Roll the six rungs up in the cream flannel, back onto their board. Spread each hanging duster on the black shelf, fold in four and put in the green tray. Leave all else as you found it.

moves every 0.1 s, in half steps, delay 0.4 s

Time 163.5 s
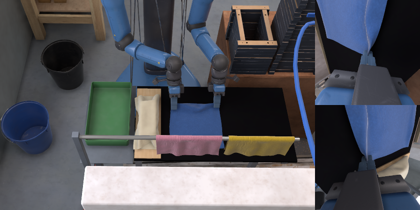C558 R526883482503588453505453412006e464849560 L578883485501588452498548588002e555848588

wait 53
R500500503 L500500503503500500500
R500500508503500500500 L501500507
R500500511506500500500 L500498511506500500500
R500498514508500500500 L500498517508500500500
R499498520508500500500 L501500518508500500500
R499500523510500502500 L501500521511500500500
R499502525513500502500 L501500524511500500500
R501500524511500500500 L501500524511500500500
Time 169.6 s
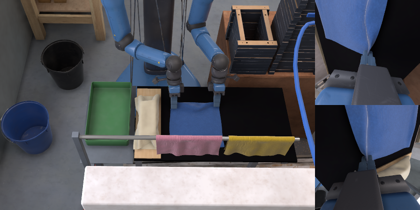C558 R526883484503589455505455411006e464849560 L578883487501589455498545589002e555848588

R499500523511500500500 L501500524511500500500
R499500523511500500500 L502500523511500500500
R499498520508500500500 L501500521511500500500
R500500517508500500500 L500500517508500500500
R500500511507500502500 L501500513506500500500
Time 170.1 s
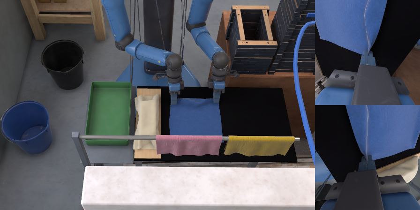C558 R526883490502593464505464407006e465849560 L578883493501593463498537593002e555848588

R501500507 L503500509504500499500
R501500504503500500500
L499498501
hold
hold
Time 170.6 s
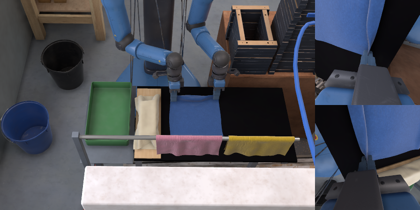C558 R525882495501596472505472404006e465849560 L578883498501596471498529596002e555848588

L500500500
hold
hold
L500500500
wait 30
R500492494496500498500 L499492493497500500500
R499482487492500500500 L499482484493500501500
R499472479486500500500 L499468473487500501500
R501462469482500498500 L500458465483500500500
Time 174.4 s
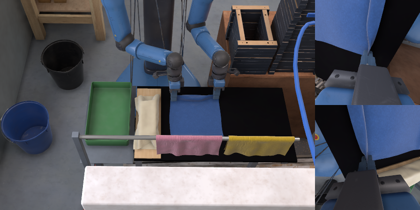C558 R526883495502596473505473404006e465849560 L578883498501596472498528596002e555848588

R501454460479500498500 L498450458479500498500
R500448453477500499500 L498444452477500499500
R500446453477500499500 L499442449476500501500
R500446453477500499500 L499442449477500499500
R500446453480500499500 L499442449480500499500
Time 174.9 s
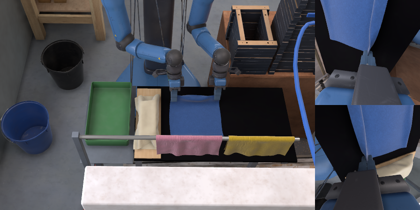C558 R525876490503592461505461408006e465849560 L578875492501592462498538592002e556848586

R498446452482500498500 L499442449480500499500
R500444448482500498500 L499438446480500499500
R500440445480500499500 L499436443482500501500
R499438443480500499500 L499434441483500500500
R499438441483500500500 L499434438483500500500
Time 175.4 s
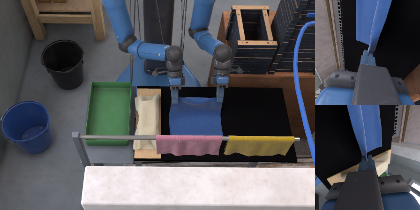C558 R525862478503584445505445416006e469848556 L578861479501584445499555584002e558850579

R499440441483500500500 L499436438483500500500
R499444441483500500500 L500440439483500500500
R499450441486500500500 L499446441483500500500
R500454442487500498500 L499452441486500500500
R499460443487500498500 L499458441489500500500
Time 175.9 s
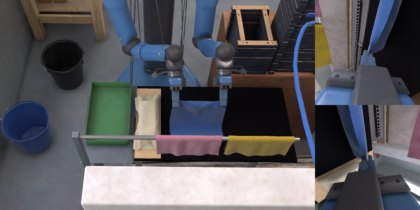C558 R525844461504572431504431428006e474846549 L577841461502572431499569572002e562850564

R499462443487500498500 L499462441489500500500
R499464443489500500500 L499464441489500500500
R500466445489500500500 L499466441489500500500
R500470445490500498500 L500470442489500500500
R500474445492500500500 L500474445492500500500
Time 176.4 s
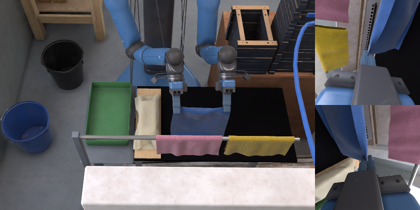C558 R525831444505562422503422438006e479841540 L577828444502563422499578563002e565848547

R499480449494500500500 L499480449494500500500
R498488455497500500500 L498488455494500500500
R500496459497500500500 L498494458
R500500462 L500500462
R500506465 L500504465
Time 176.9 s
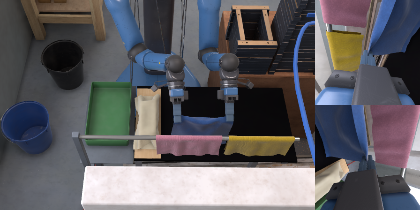C558 R525823429505555417503417445006e482837531 L577820428502556417499583556002e567844535

R499506467 L499508467
R499508476 L501508475
R500510483 L499510482
R500514489 L499512490
R500516494 L500518494
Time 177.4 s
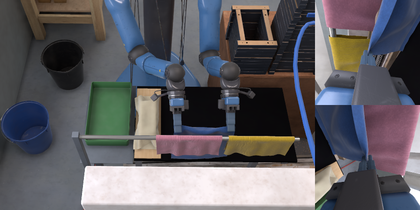C558 R525823418505554416503416446006e484832525 L576820417502554416499584554002e567840527

R500522497 L500522497
R500524497 L500524497
R499520499 L500520497
R499514499 L500514500
L500508500
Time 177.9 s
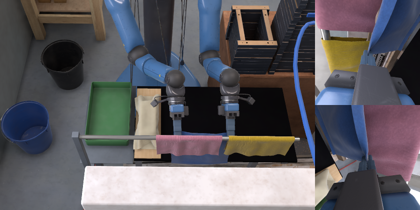C558 R525827414505554416503416446006e483831523 L576824413502554416499584554002e567839526

R499502501 L500502500
hold
hold
hold
hold
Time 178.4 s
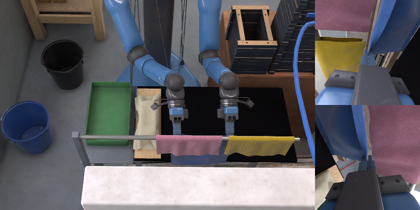C558 R525831413505554416503416446006e482832524 L577828412502554416499584554002e566840528

hold
hold
hold
hold
hold
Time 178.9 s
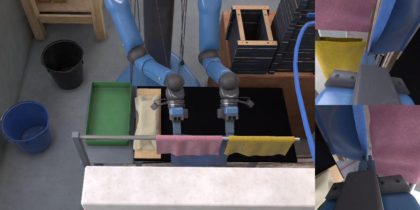C558 R525832413505554416503416446006e482832524 L577828412502554416499584554002e566840528

R500502503 L500502506
R501506507 L500506508
R501512513503500500500 L500512514503500500500
R500514517 L499518520
R499516520504500502500 L501520524503500500500
R501518521506500500500 L501520524503500500500
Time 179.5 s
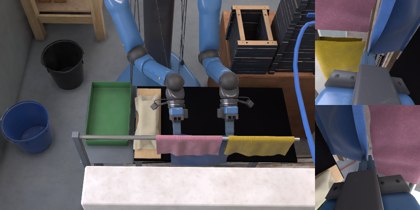C558 R525832414505554416503416446006e482833524 L577829413502554416499584554002e566841528

R502520526506500500500 L501522527506500500500
R501520530506500500500 L501520533506500500500
R499520537508500500500 L502522540508500500500
R499522542508500500500 L502524545508500500500
R502522545508500500500 L499524548508500500500
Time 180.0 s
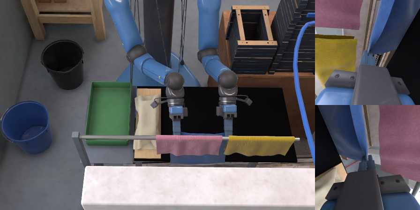C558 R525837419505557418503418443006e481835527 L577834419502557418499582557002e566843533

R502524548511500500500 L500526550511500500500
R502526548511500500500 L500528550511500500500
R500530547510500502500 L500532550511500500500
R500532547510500502500 L500534550511500500500
R500534547511500500500 L502536548511500500500
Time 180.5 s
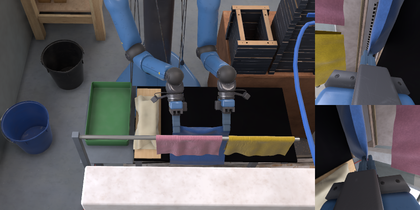C558 R525843430505564423503423437006e480838533 L577840431502563422499578563002e565846542

R500538547511500500500 L503542550511500500500
R500542547513500502500 L501544551511500500500
R500544547513500502500 L500546550513500499500
R502546548513500499500 L500548550514500500500
R502546548513500499500 L501546551514500500500
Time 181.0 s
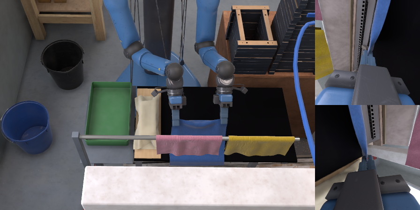C558 R525852443504571430504430429006e477842540 L577850444501571430499570571002e564849552

R500542547513500502500 L501544551513500499500
R500540547513500502500 L502542548511500500500
R500536547513500502500 L500538547513500502500
R500532547511500500500 L500534550514500500500
R500530550514500500500 L500534552514500500500
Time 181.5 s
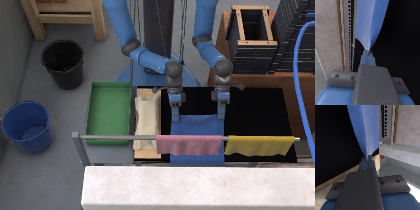C558 R525864456504579439504438421006e473845547 L577863458502579438499562579002e562850564

R501530551514500500500 L501532554514500500500
R501530554514500500500 L500532555514500500500
R501530554514500500500 L501532554514500500500
R501526551514500500500 L501528551514500500500
R499522545513500502500 L500524547513500499500
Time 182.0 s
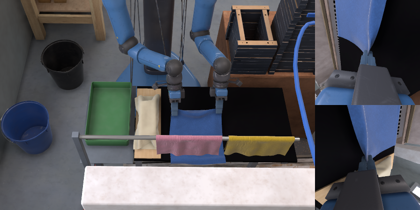C558 R525874469503586449505449414006e470847553 L577873472501586448498552586002e560850575

R500518538511500500500 L500520541510500499500
R501514527508500500500 L501514527508500500500
R501508518 L500510517
R500504508503500500500 L500506508503500500500
hold
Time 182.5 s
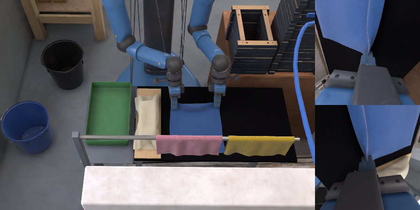C558 R526881483502591459505459409006e467848557 L578881486501591459498541591002e557849584

hold
hold
hold
hold
hold
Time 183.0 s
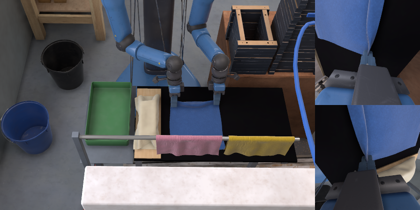C558 R526883486502593463505463407006e466849559 L578883490501593462498538593002e556848586

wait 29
L500498500500500500510
R501498504500500500504 L500498503500500500508
R501498507500500500514 L500498506503500500518
R500498511503500500500 L500498508
R500496514506500500521 L500496508504500502520
R501496516506500500500 L500498511506500500500
R500498517507500502500 L501498513507500499500
R499500520510500502500 L501500518510500499500
R501500524511500500500 L499500523511500500500
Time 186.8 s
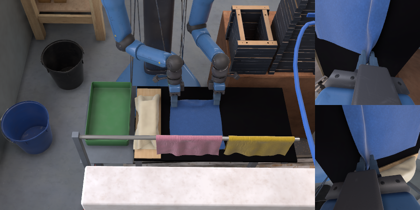C558 R526882488502593463505463407020e466849559 L578882490501593463498537593012e556848586

R501502527514502500500 L499502525514502500500
R501504527517504500500 L501502527517502500500
R501502521514504500500 L502502523516502502500
R500500514511504500500 L501500516511502500500
R500492506508504500500 L500494506508502500500
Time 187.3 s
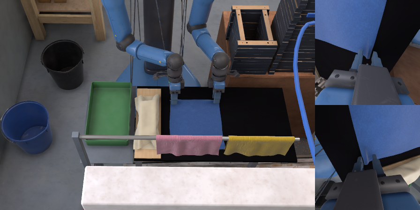C558 R526882493501596471505471405030e466849559 L578882495501596470498530596029e556849586

R500484497507504499500 L499484499507502499500
R499476490506504500500 L500474492
R499470487 L500470486503502500500
R500472489503502500500 L500474489
R500480492 L500480492503500500500
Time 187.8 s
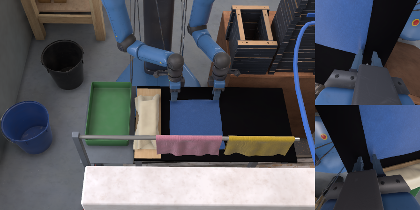C558 R526882498500598482502482402030e468848557 L578882500500598482500518598029e557849583

R499490496 L499488496
R499496499 L499496499
hold
hold
R500500489 L502500490
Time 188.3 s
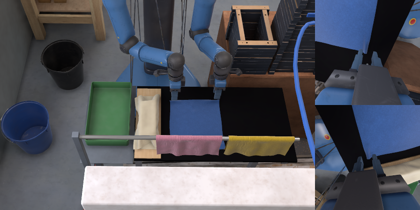C558 R526876495500599486499486401030e471847553 L578876498500599485501515599029e559850576

R501500477 L502500476
R500500459503502500500 L501500458501500501500
R497502442 L503500442503500500500
R499502426503500500500 L505502427504500499500
R500502415504500499500 L505502415
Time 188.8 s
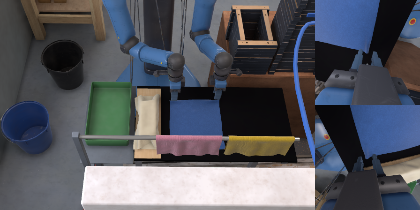C558 R526875494500599486499486401030e471847553 L578875496500599486501514599029e559850575

R498500408506500500500 L505500407504500502500
R498500402 L505500404506500500500
R498502402503500500500 L506502401504500499500
R497502404504500499500 L505502404503500500500
R498502411504500499500 L504502411503500500500
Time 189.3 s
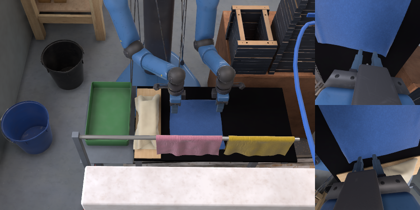C558 R525875474500599490498490401030e477843541 L579876476500599489501511599029e563850557

R499502418503500500500 L504502419503500500500
R499504432503500500500 L502502432503500500500
R500504445503500500500 L501504446503500500500
R500508459503500500500 L501508458503500500500
R499512467503500500500 L501512466503500500500
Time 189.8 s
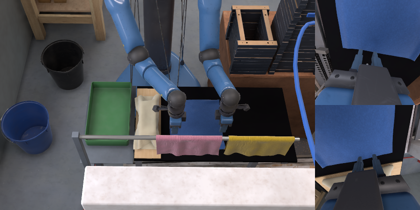C558 R525876448500600495499495400030e483830521 L580876450500600494501506600029e567842531

R501518472501500499500 L499518473503500500500
R501520475501500499500 L499520476503500500500
R500516483503500500500 L499516482
R500510489 L499512490501500499500
R500506494 L500506494
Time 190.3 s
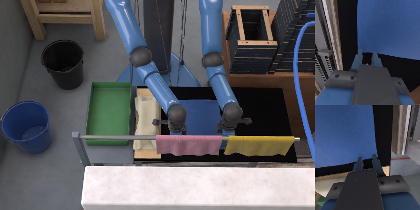C558 R525879435500600498499498400030e487817507 L581879437500600498501502600029e569834517

hold
hold
R501502501 L500502503
R500504503 L500506503
R500506503 L500508503
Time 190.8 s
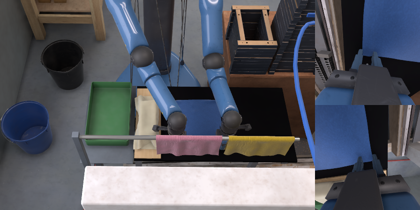C558 R525883432500600500499500400030e489808501 L581883434500600500501500600029e569831513

R500510503 L500508503
R500508503 L500508503
R500506503 L501506501
hold
R501504501500500500492 L500504503500500500492
R501504501
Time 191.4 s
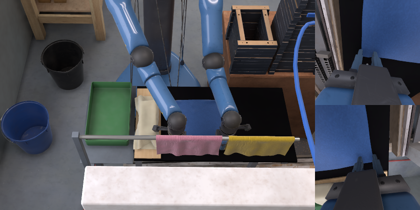C558 R525884432500600500499500400030e489808502 L581884434500600500501500600029e569831513

R500504503500500500490 L501504504500500500490
R500504506 L500504506500500500490
R500504508500500500490 L501504507500500500490
R500504508501500499490 L500504508500500500495
R500504508501500499497 L500504508501500501497
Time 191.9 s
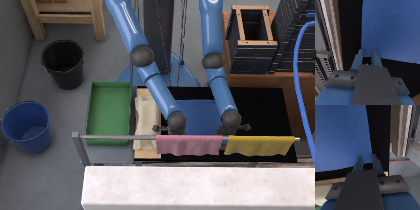C558 R525885432500600499498499400030e489809502 L581885434500600499501501600025e569831514

R500504508 L500504508
R500504508501498501495 L500504508
R500504508 L501504507
R500504506500500500500 L500504506500500500495
hold
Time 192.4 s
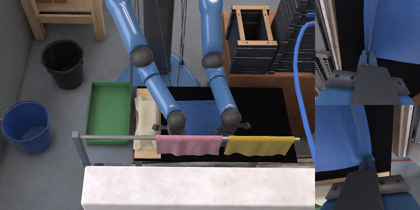C558 R525885434501600500498500400005e488812504 L581885436500600499501501600009e569833515

hold
hold
hold
hold
hold
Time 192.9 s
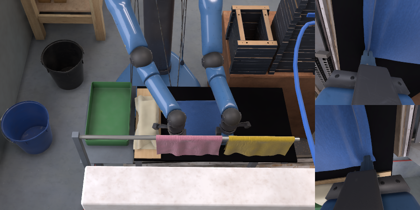C558 R525885435501600499499499400000e487814505 L581885437500600499501501600002e569834517

hold
R500498503
R500492503501500501510
R500490500500500500508
R501492499500500500518
R501496499
R506498497500500500530
R507500496
R504500496500500500512
R503500497
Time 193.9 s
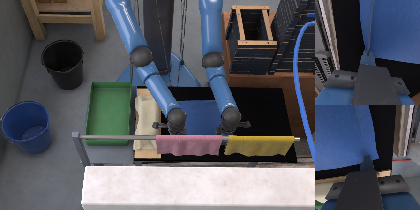C558 R525883435500600500499500400000e487814505 L581885437500600499501501600002e569834517

hold
hold
R500502500
R500504500
R500506500
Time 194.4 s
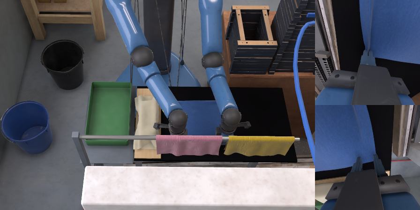C558 R526883434500600500499500400036e488812504 L581885437500600499501501600002e569834517

R501508499
R501510499
hold
R500506500
R500506500500500500496
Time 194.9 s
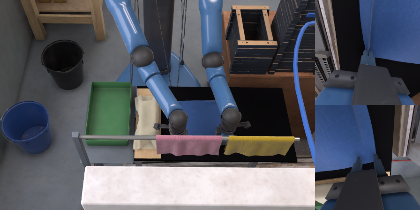C558 R526884435500600500499500400036e489812504 L581885437500600499501501600002e569834517

hold
hold
R499506501
R499506501500500500493
R500506503
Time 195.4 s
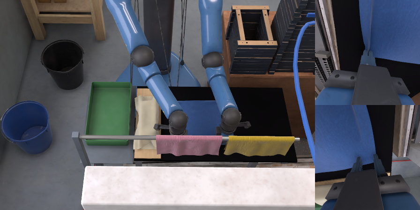C558 R526885434500600500499500400036e489810503 L581885437500600499501501600002e569834517

R498506504500500500494
R498506507
R498506507500500500494
R500506508
R500506508500500500495
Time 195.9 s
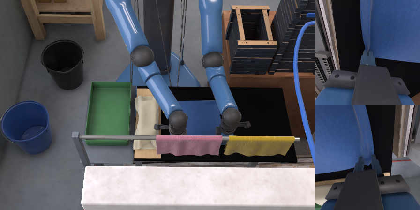C558 R526885434500600499499500400025e489811504 L581885437500600499501501600002e569834517

R500506508
R500506508501500501497
R498506507
R497506506501500499504
hold
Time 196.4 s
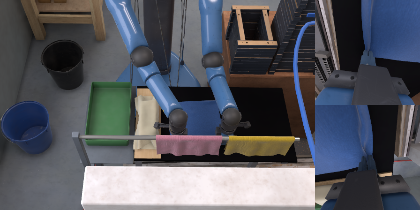C558 R526885436500600499499499400007e488814506 L581885437500600499501501600002e569834517

R498506504
hold
R499506501501500501495
hold
hold
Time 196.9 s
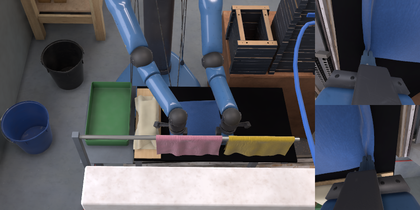C558 R526885437501600499499499400003e488815507 L581885437500600499501501600002e569834517

hold
hold
hold
hold
hold
